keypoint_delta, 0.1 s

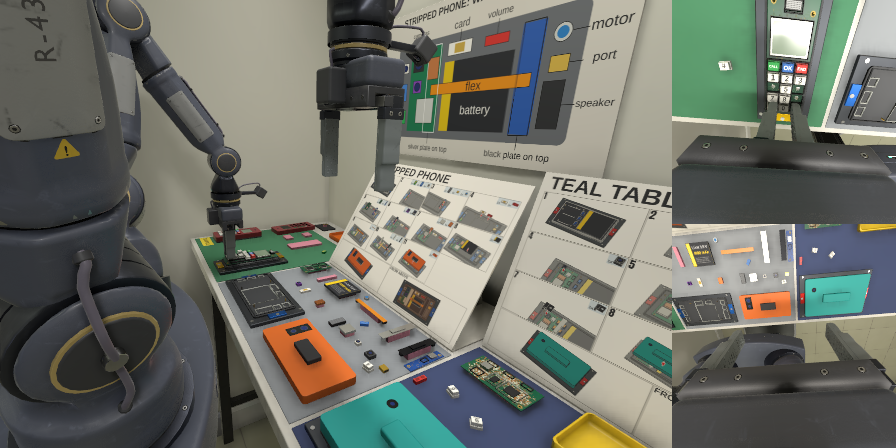R 23 53 413, 0 100 0, 50 0 -87, 110. L -257 306 795, 0 100 0, 50 0 -87, 18. Base. Camera 348, 1 28 96, 100 -3 0

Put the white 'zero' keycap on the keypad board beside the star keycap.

R500500500500500500500500500 L499501500506499493497499509 B500500500
